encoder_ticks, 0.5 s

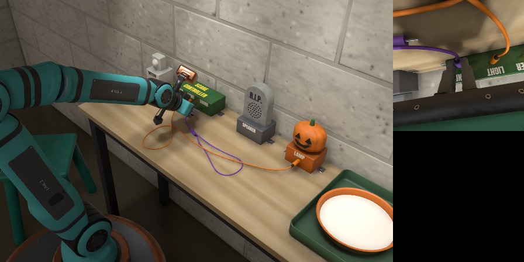R joints 5 -20 139 -7 14 8, 564 -51 36, 73 -9 -68, 12 99 -1, 11. Camera -369 -791 871, 62 49 -61, 61 -79 0
2105,1820,3629,1967,2207,2140,11

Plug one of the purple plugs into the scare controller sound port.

2105,1842,3614,1963,2200,2144,0
